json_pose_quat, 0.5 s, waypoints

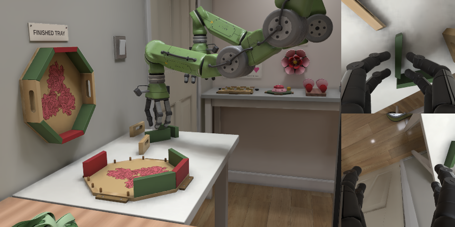R 474 -223 202, 0 0 -100, 34 94 0, 126, tips 18 -74 147, 18 74 147, -18 74 147, -18 -74 147. L 553 70 67, 0 0 -100, 78 -63 0, 26, tips 19 21 146, 18 -21 146, -18 -21 146, -18 21 147. Base. Camera 77 1211 351, 34 -92 -20, -94 -35 -2
{"right": {"position": [0.474, -0.223, 0.202], "rotation": [0.001, 0.174, 0.985, 0.001], "gripper": 0.126, "thumb": [0.018, -0.074, 0.147], "index": [0.018, 0.074, 0.147], "middle": [-0.018, 0.074, 0.147], "ring": [-0.018, -0.074, 0.147]}, "left": {"position": [0.553, 0.070, 0.067], "rotation": [0.001, -0.902, -0.433, 0.000], "gripper": 0.026, "thumb": [0.019, 0.021, 0.146], "index": [0.018, -0.021, 0.146], "middle": [-0.018, -0.021, 0.146], "ring": [-0.018, 0.021, 0.147]}, "base": [0.000, 0.000, 0.000]}

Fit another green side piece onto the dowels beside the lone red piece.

{"right": {"rotation": [0.000, 0.174, 0.985, 0.001]}, "left": {"position": [0.553, 0.070, 0.050], "gripper": 0.016, "thumb": [0.019, 0.017, 0.147], "index": [0.018, -0.016, 0.146], "middle": [-0.018, -0.016, 0.146], "ring": [-0.018, 0.015, 0.147]}}
